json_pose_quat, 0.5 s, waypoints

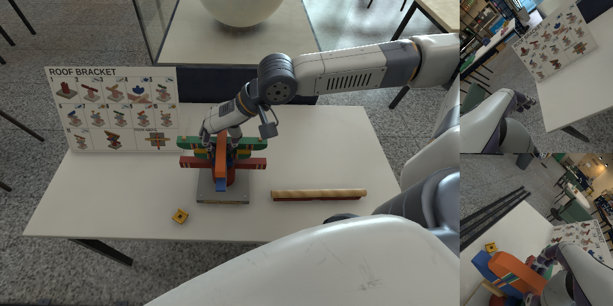R 429 -178 979, 4 0 -100, 48 88 1, 29, tips 15 25 124, 24 69 125, 7 69 125, -10 43 56, -22 42 51. L 429 350 1044, 0 0 -100, -94 34 0, 96, tips 15 12 123, 21 -106 124, 4 -106 125, -13 -107 122, -28 -104 102. Base. Camera 114 -34 1436, 51 -27 -82, -47 -88 0
{"right": {"position": [0.429, -0.178, 0.979], "rotation": [0.019, 0.249, 0.968, 0.002], "gripper": 0.029, "thumb": [0.015, 0.025, 0.124], "index": [0.024, 0.069, 0.125], "middle": [0.007, 0.069, 0.125], "ring": [-0.010, 0.043, 0.056], "little": [-0.022, 0.042, 0.051]}, "left": {"position": [0.429, 0.350, 1.044], "rotation": [0.002, -0.576, 0.818, 0.000], "gripper": 0.096, "thumb": [0.015, 0.012, 0.123], "index": [0.021, -0.106, 0.124], "middle": [0.004, -0.106, 0.125], "ring": [-0.013, -0.107, 0.122], "little": [-0.028, -0.104, 0.102]}, "base": [0.000, 0.000, 0.000]}

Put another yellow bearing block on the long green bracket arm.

{"right": {"position": [0.429, -0.178, 0.990], "gripper": 0.037, "thumb": [0.015, 0.020, 0.125], "index": [0.024, 0.074, 0.126], "middle": [0.007, 0.074, 0.126], "ring": [-0.010, 0.039, 0.064], "little": [-0.021, 0.039, 0.058]}, "left": {"position": [0.429, 0.351, 1.044]}}
